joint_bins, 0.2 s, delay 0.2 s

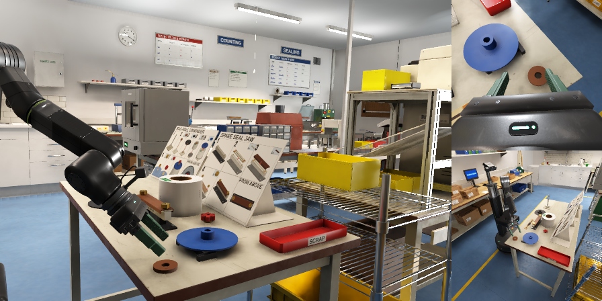R joints 44 26 92 31 20 -40, 463 -413 50, 62 -35 -71, -49 -87 0, 78. Torso joints 265. Base. Camera 153 -1117 350, 56 82 -11, 83 -56 3

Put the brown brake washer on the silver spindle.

133 135 123 133 127 122 181 128 128 128 128
